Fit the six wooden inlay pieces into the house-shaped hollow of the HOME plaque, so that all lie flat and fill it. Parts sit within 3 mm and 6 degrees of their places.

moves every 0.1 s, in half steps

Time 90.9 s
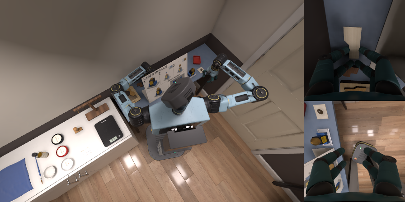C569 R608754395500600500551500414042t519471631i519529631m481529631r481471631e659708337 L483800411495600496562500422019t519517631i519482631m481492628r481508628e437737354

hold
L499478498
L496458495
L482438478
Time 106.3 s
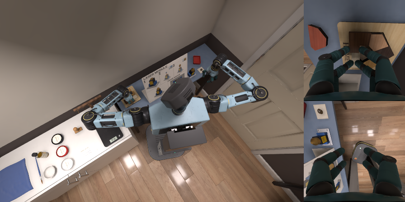C569 R608754395500600500551500414042t519471631i519529631m481529631r481471631e659708338 L450796364511599508444500583019t519517631i519482631m481491628r481509628e407716297

L497506505
L495502507
L496500508
L499500508
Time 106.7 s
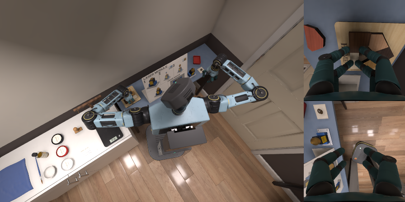C569 R608754395500600500551500414042t519471631i519529631m481529631r481471631e659708338 L450797365511599508444500583019t519517631i519482631m481491628r481509628e407717298

L502500506
L504502502
L503506500
hold
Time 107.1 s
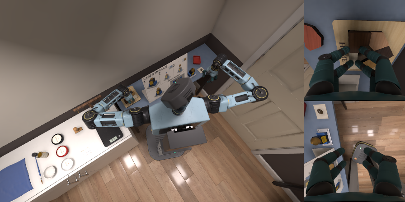C569 R608754395500600500551500414042t519471631i519529631m481529631r481471631e659708338 L450797366511599508444500583019t519517631i519482631m481491628r481509628e407718299

hold
hold
hold
Lt500497499i500505498
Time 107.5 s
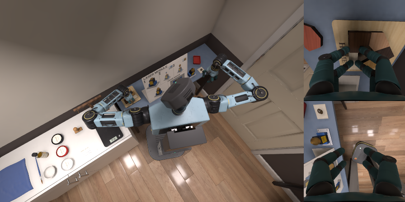C569 R608754395500600500551500414042t519471631i519529631m481529631r481471631e659708338 L450797366511599508444500583019t519517631i519482631m481491628r481509628e407718299

Lt500499500i500499500
Lt500502500i500498500m500498500r500502500
Lt500504500i500497500m500496500r500504500
hold
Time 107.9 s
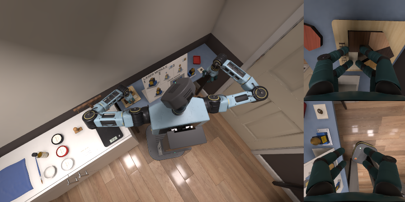C569 R608754395500600500551500414042t519471631i519529631m481529631r481471631e659708338 L450797366511599508444500583023t519519631i519480631m481489628r481510629e407719299

Lt500501500
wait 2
L499500496499500498500
L501500492496500498500
L501500489495502497500
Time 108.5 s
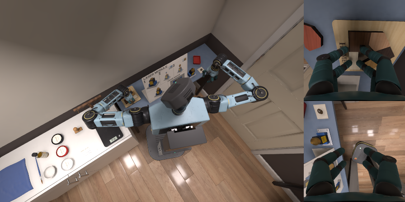C569 R608754395500600500551500414042t519471631i519529631m481529631r481471631e659708338 L450797366512599507444501583026t519520631i519479631m481487628r481513629e407718299

L500500487493502495500
L500500487493502495500m500497501r500503501
L497500490
L496500493
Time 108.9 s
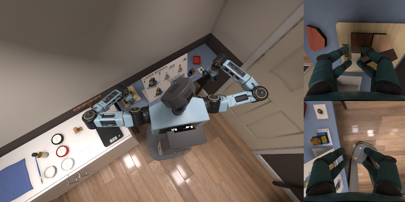C569 R608754395500600500551500414042t519471631i519529631m481529631r481471631e659708338 L450798364514599504445505583027t519522631i519479631m481485629r481514629e407718299

Lt500498500m500499500
Lr500501500
L499500496t500497499
hold
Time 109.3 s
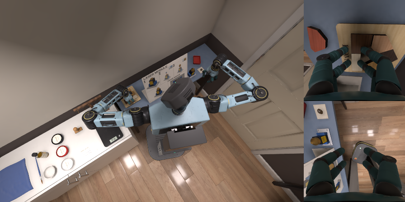C569 R608754395500600500551500414042t519471631i519529631m481529631r481471631e659708338 L450798364514599503445505583026t518521631i519479631m481485629r481515629e407718299

Lt500497499
hold
hold
L503480503t500508500i500492500m500489501r500511501
L502462509500506500500t500510500m500488502r500512502
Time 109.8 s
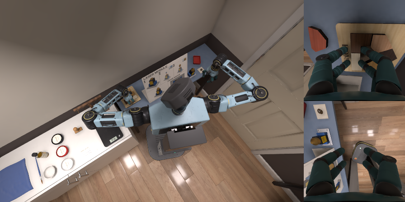C569 R608754395500600500551500414042t519471631i519529631m481529631r481471631e659708338 L450796364514599503445505583033t518524631i519475631m481480630r481520630e407718299

L498454507500534500500m500489502r500511502
L494460505503570500500t500503500r500506501
L490472500503602500500m500496500
L487480497503620500500m500498500r500502500
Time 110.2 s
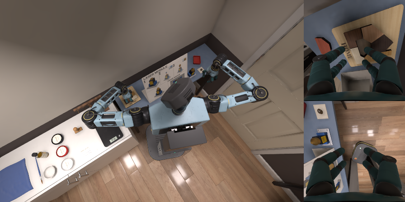C569 R608754395500600500551500414042t519471631i519529631m481529631r481471631e659708338 L449790365514599499481504598043t518530631i519471631m481472631r481528631e407717299

L488486495502628499500
L488488495502632499500
L489490496502634499500
L489492496502634499500e499510521
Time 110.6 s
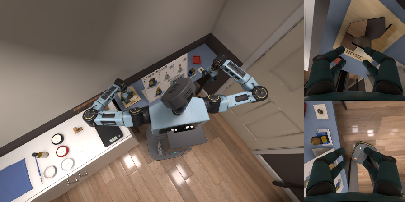C569 R608754395500600500551500414042t519471631i519529631m481529631r481471631e659708338 L447788364510599490553503585043t518529631i519471631m481471631r481529631e407719302

L491494495502634499500e501506523
L489496493500632497500
L489496493500632497500
L489498493499632498500
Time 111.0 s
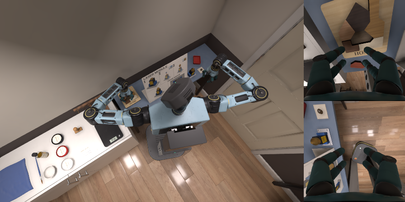C569 R608754395500600500551500414042t519471631i519529631m481529631r481471631e659708338 L445788363502599485597502525043t518529631i519471631m481471631r481529631e407720305

L488496495500632500500
L489498493500632500500
L489498493499632498500
L489498493499632498500
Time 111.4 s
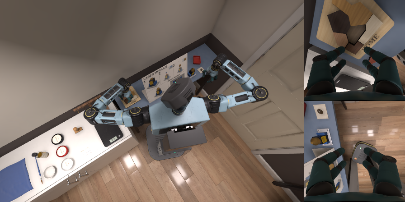C569 R608754395500600500551500414042t519471631i519529631m481529631r481471631e659708338 L443787362491599488588502452043t518529631i519471631m481471631r481529631e407721306

L488498492499630498500
L489500493497624500500
L489500493497602500500
L493500495497576500500
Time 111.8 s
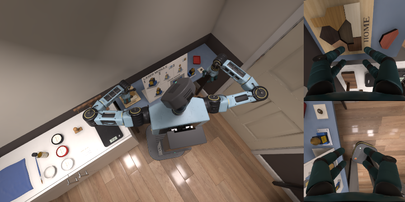C569 R608754395500600500551500414042t519471631i519529631m481529631r481471631e659708338 L441787362485599494539500408043t518529631i519471631m481471631r481529631e407719303

L495498497499546498500
L499500498500522500500
L499500498
hold
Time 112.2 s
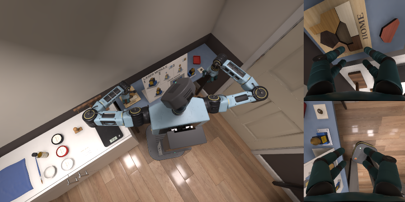C569 R608754395500600500551500414042t519471631i519529631m481529631r481471631e659708338 L440787362485599496525500403043t518529631i519471631m481471631r481529631e407718302

hold
B499500500
B491497500
B476493500
B461489500
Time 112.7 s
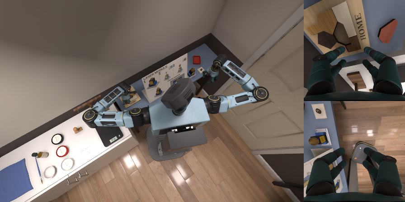C569 R609754393500600500551499414042t519471631i519529631m481529631r481471631e661708334 L441788360485599496525500403043t518529631i519471631m481471631r481529631e409718297

B453487500
L505494491 B454486500
B464489500
B480494500
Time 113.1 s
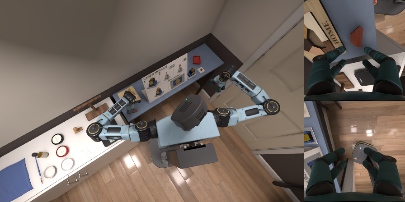C569 R620753372500600501551501414042t519471631i519529631m481529631r481471631e669708317 L451787339484599497525501403043t518529631i519471631m481471631r481529631e417718281

hold
hold
hold
hold
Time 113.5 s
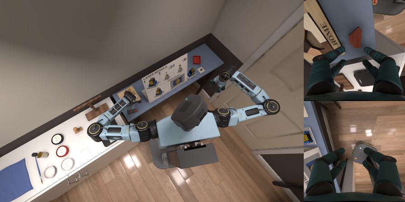C569 R619754373500600500551500414042t519471631i519529631m481529631r481471631e670708316 L451788340485599496525500403043t518529631i519471631m481471631r481529631e418718280

hold
hold
hold
hold
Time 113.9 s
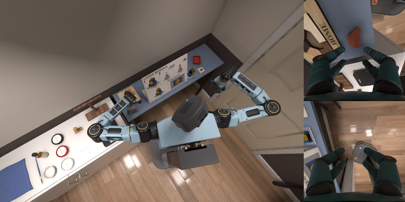C569 R619754372500600500551500414042t519471631i519529631m481529631r481471631e670708316 L451787340485599496525500403043t518529631i519471631m481471631r481529631e418718280

hold
hold
L500500497
L500512497
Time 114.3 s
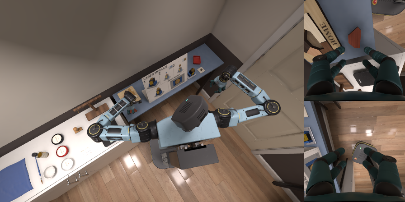C569 R619754372500600500551500414042t519471631i519529631m481529631r481471631e670708316 L451787340485599496525500403043t518529631i519471631m481471631r481529631e418718279

L500528497
L500544497
L500552497
L502550499
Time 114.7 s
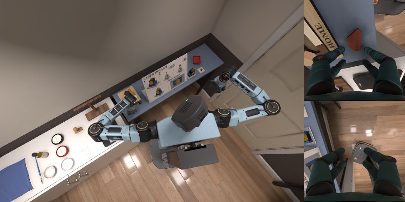C569 R619754373500600500551500414042t519471631i519529631m481529631r481471631e670708316 L451793340485599496525500403043t518529631i519471631m481471631r481529631e418720281

L500542497
L500526497
hold
hold
